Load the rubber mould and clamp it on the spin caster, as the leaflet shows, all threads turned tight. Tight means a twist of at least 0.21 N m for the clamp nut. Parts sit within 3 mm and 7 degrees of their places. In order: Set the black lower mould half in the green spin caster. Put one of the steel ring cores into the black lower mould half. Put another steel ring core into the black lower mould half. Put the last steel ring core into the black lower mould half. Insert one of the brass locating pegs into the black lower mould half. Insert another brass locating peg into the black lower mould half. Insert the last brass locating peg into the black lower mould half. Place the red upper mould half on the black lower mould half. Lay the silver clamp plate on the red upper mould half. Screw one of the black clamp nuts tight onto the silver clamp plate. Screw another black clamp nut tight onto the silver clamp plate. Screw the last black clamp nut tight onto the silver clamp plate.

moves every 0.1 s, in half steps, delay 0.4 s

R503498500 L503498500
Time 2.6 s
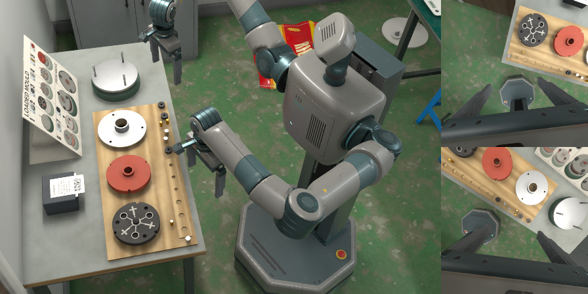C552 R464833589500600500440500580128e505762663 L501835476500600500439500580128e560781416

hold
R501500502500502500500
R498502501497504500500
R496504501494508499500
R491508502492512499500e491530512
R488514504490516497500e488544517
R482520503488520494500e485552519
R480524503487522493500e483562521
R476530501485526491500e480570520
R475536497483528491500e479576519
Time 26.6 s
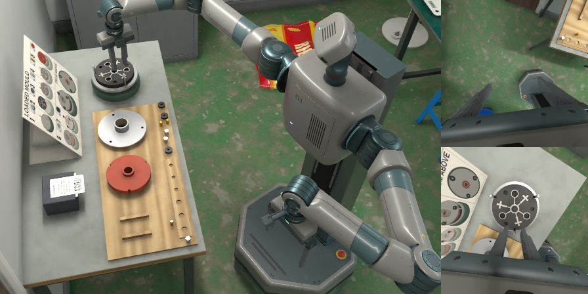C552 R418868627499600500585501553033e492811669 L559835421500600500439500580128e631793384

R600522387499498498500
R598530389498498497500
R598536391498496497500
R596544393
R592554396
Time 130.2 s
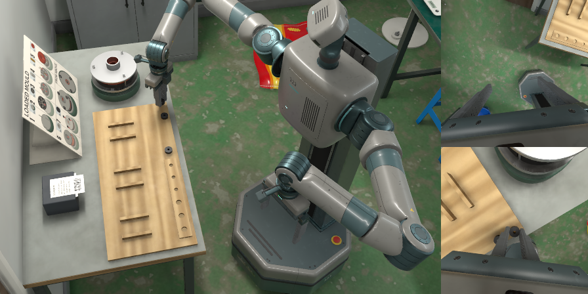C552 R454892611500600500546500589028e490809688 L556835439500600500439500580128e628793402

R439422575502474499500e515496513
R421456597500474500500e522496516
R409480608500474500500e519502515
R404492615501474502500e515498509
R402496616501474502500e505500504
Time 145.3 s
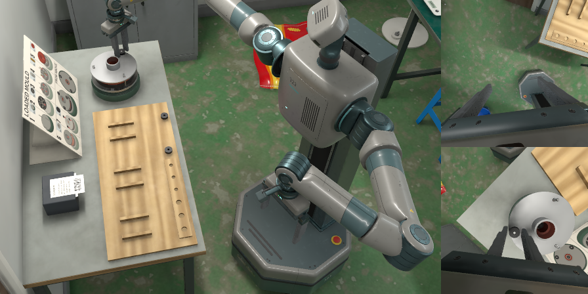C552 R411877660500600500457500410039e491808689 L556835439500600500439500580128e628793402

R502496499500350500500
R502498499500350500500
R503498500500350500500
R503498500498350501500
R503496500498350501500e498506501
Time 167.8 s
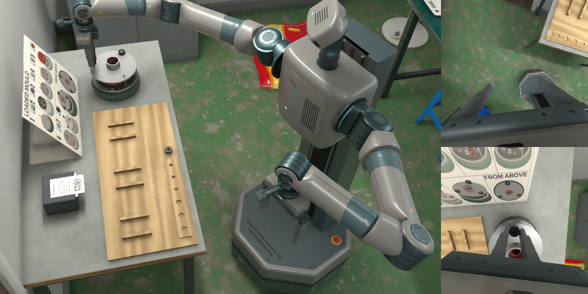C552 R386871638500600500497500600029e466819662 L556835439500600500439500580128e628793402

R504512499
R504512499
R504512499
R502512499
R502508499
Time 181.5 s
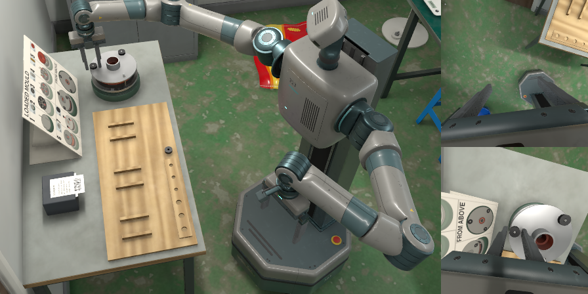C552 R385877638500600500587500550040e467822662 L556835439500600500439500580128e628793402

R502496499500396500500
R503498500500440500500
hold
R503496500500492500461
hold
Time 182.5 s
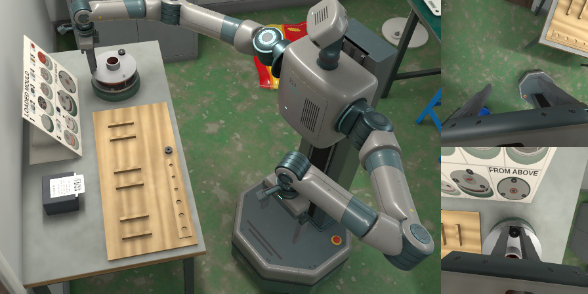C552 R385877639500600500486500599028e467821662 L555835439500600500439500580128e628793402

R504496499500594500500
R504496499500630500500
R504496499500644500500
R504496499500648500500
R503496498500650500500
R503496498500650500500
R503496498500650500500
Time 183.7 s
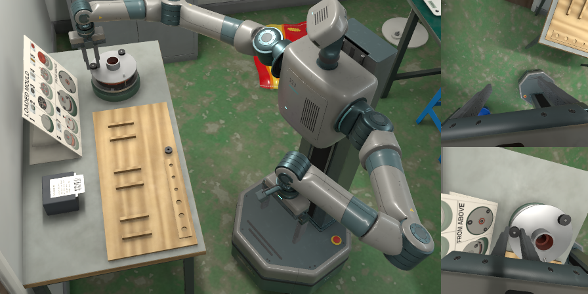C552 R385877639500600500600500499028e467822662 L556835439500600500439500580128e628793402

R503496498499650498500
R503496498499650498500
R503496498499650498500
R503496498500650500500
R503496498500650500500
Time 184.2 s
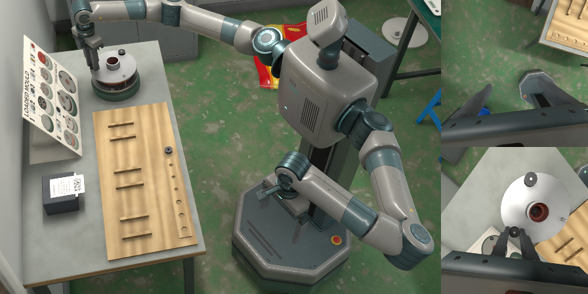C552 R385877639500600500559500419028e467823662 L555835439500600500439500580128e628793402

R503496498498650501500
R504496499498652501500
R504496499498652501500
R503496498498650501500
R503496498498650501500
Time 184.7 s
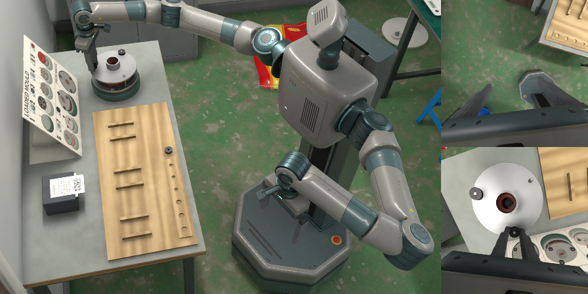C552 R385877639500600500461500408028e466824661 L555835439500600500439500580128e628793402

R503496498498650501500
R503496498498650501500
R503496498498650501500
R503496498498650501500
R503496498500644500511
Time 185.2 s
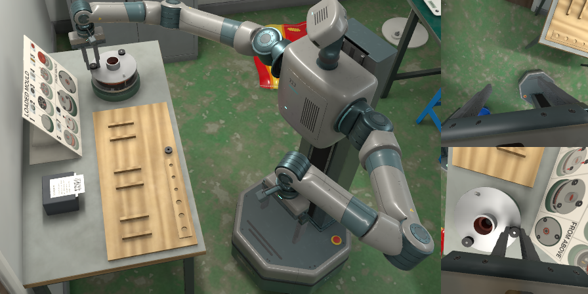C552 R385877639500600500401500487028e466826660 L555835439500600500439500580128e628793402

R503496498501606502500
hold
hold
R502498503498500501500
R504498502498458501500
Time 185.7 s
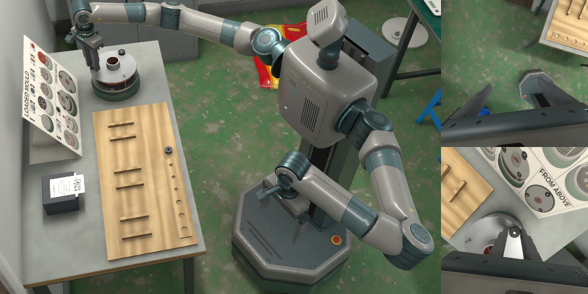C552 R385877638500600500434500575039e466827660 L556835439500600500439500580128e628793402

R503496500500414500500
R504496499500378500500
R502496499500362500500
R503496500500358500500
R503496500500358500500
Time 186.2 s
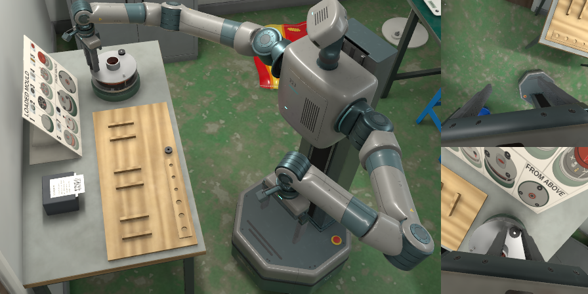C552 R385877638500600500423500563039e466827660 L556835439500600500439500580128e628793402

R503496500500356500500
R504496499500356500500
R504498499500356500500
R503498500498356501500
R502498499498356501500
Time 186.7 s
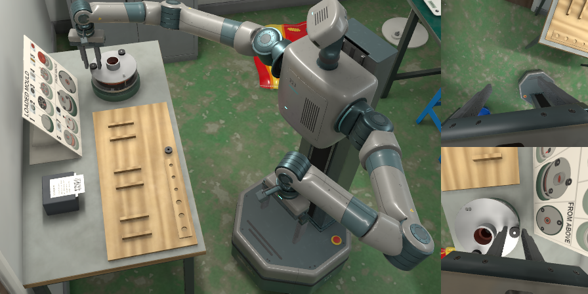C552 R385877638501600500404501471039e466825660 L556835439500600500439500580128e628793402

R503496500498356501500
R503496500501356502500
R503496500501356502500
R503496500500356500500
R503496498500356500500
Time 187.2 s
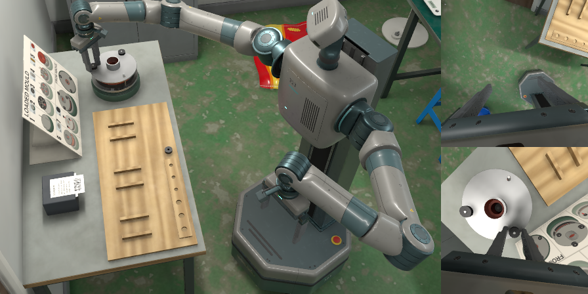C552 R385877638500600500472500404039e466824661 L556835439500600500439500580128e628793402

R504496499500356500500
R503496500500356500500
R503496500500356500500
R503498500500356500500
R503498500500356500500
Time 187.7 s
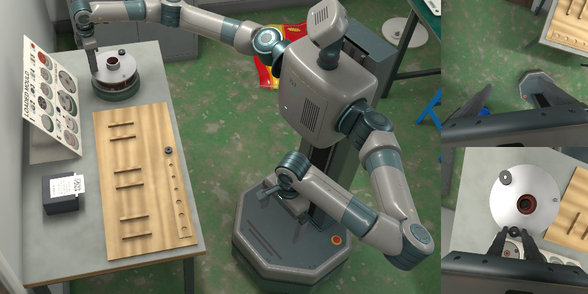C552 R386877638500600500565500424039e466823661 L556835439500600500439500580128e628793402

R503496500500364500500
R503496498500400500500
R503496498500442500500
hold
R503498500500492500461
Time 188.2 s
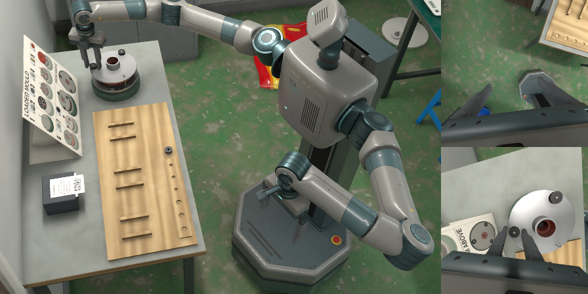C552 R385877638500600500599500511039e467822662 L556835439500600500439500580128e628793402

R503498500
hold
hold
hold
hold
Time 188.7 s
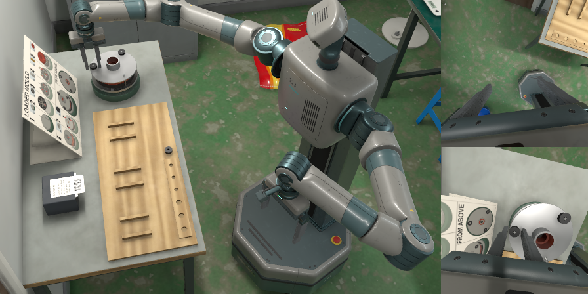C552 R385877638500600500596500528029e467822662 L556835439500600500439500580128e628793402

R503498500500548500500
R503498500500592500500
R503498500500630500500
R503498500500644500500
R504498499500648500500
R504498499500650500500
R504498499500650500500
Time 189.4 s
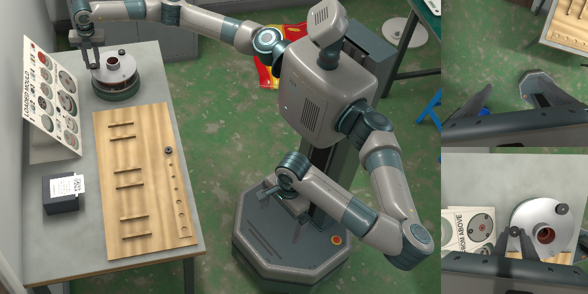C552 R385877638500600500600500490029e466823662 L556835439500600500439500580128e628793402

R504498499500650500500
R504498499500650500500
R504498499500650500500
R506498498500650500500
R506498498500650500500
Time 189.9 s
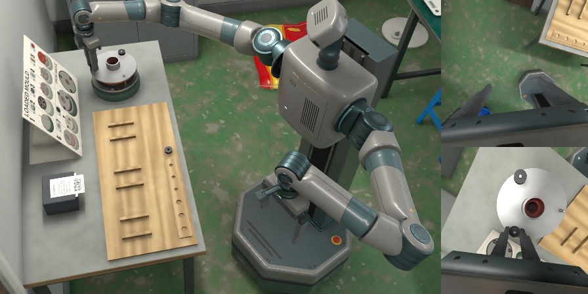C552 R385877638500600500543500410029e466824661 L555835439500600500439500580128e628793402

R506498498500648500500
R506498498500642500500
R506498498500604500500
hold
R505498496500526500500
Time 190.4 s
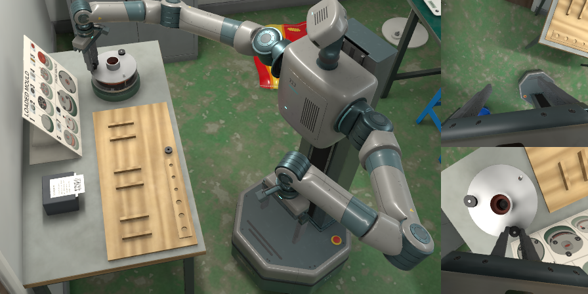C552 R385877639500600500437500422029e466825661 L555835439500600500439500580128e628793402

hold
hold
hold
hold
R504498499500520500500
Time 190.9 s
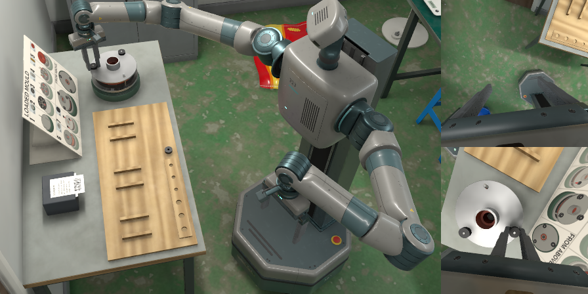C552 R385877638500600500414500449029e466825661 L556835439500600500439500580128e628793402

R504498499500534500500
R504498499500534500500
R503498500
hold
hold
hold
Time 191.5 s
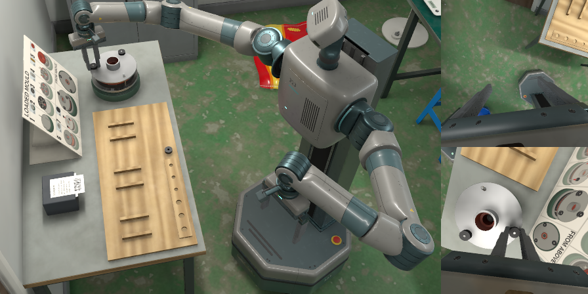C552 R386877638500600500409500458028e466825661 L556835439500600500439500580128e628793402

R503498500500546500500
R503498500500584500500
R503498500500582500500
R503498500500554500500
hold
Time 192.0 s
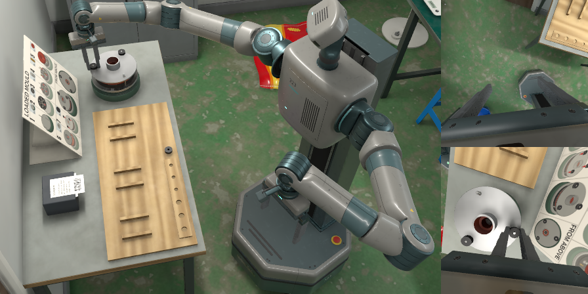C552 R385877638500600500405500467028e466826661 L556835439500600500439500580128e628793402

hold
hold
hold
R503498500500504500519
hold
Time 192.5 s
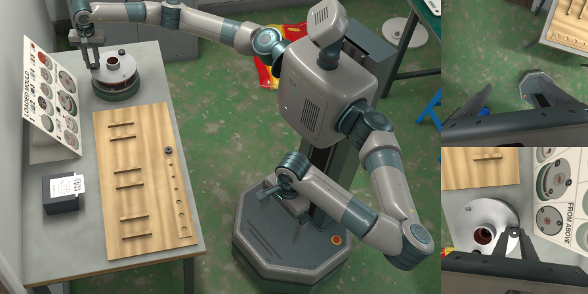C552 R385877638500600500400500501027e466826660 L556835439500600500439500580128e628793402

hold
hold
hold
hold
R503470498
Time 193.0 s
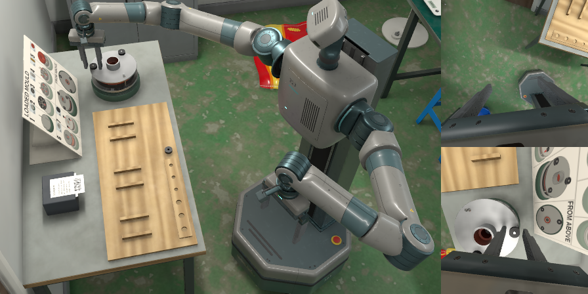C552 R385877639500600500400500503046e466826660 L556835439500600500439500580128e628793402

R508446494500498500500
R520426480500484500500
R539424462500466500500
R562442437500444500500e512482521
R584466415500428500500
R598486401500418500500
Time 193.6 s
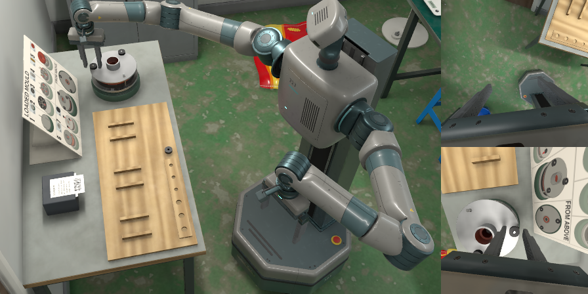C552 R386871637500600500400500502046e466824660 L555835439500600500439500580128e628793402

R605496394500412500500
R606500392499410498500
R607502390499408498500
R608506391499408496500
R606510392500408497500
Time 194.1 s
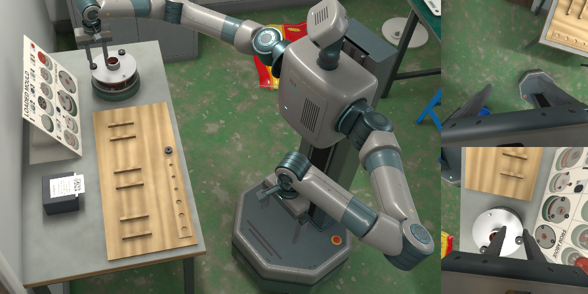C552 R401864622499600501410499457046e469822666 L556835439500600500439500580128e628793402

R606516392498408497500
R605520391498408497500
R605524391498408497500e479518466
R604528392499410498500e473516455
R605532394499410498500e471518449
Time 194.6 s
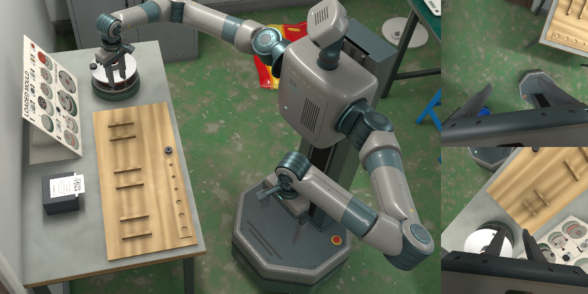C552 R419865603499600501447500415046e469824666 L556835439500600500439500580128e628793402

R603536395499410498500e467518437
R603538395499408498500e465518431
R602538396499408498500e463524420
R600542397499410498500e464522417
R595548401499412498500e466522413
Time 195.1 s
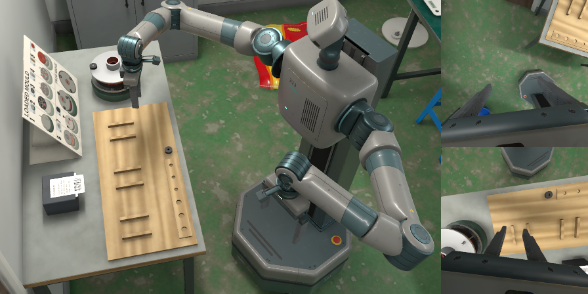C552 R439871581499600500507500400046e465827658 L556835439500600500439500580128e628793402

R585568414499418498500e474532424
R570582431499430498500e484542437
R547584456499452498500
R527572476
R513546490
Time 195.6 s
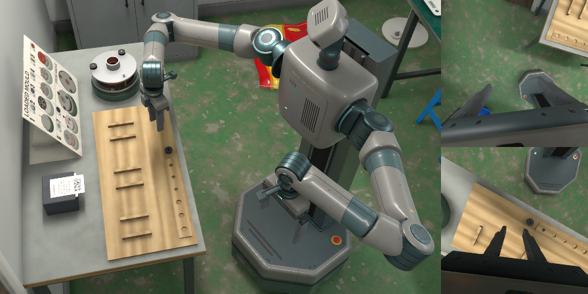C552 R458879561499600500564501423046e458831642 L556835439500600500439500580128e628793402

R506524498
hold
hold
hold
hold
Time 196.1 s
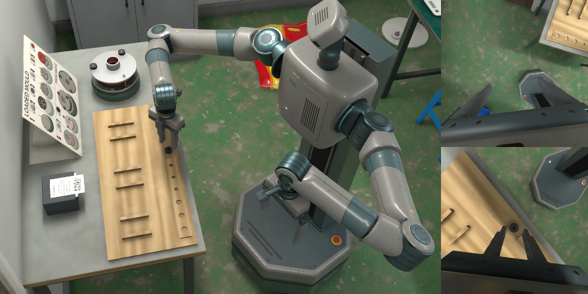C552 R466894553500600500582500443046e457838637 L556835439500600500439500580128e628793402

hold
hold
R500498503
hold
hold
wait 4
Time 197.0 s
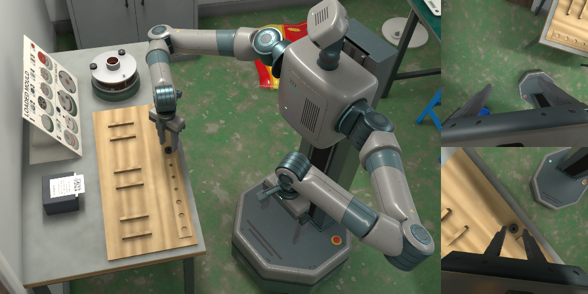C552 R466894553500600500582500443046e458838637 L556835439500600500439500580128e628793402

R500510500
R498522501
R498534501
R498534501
R501528502
R503518500
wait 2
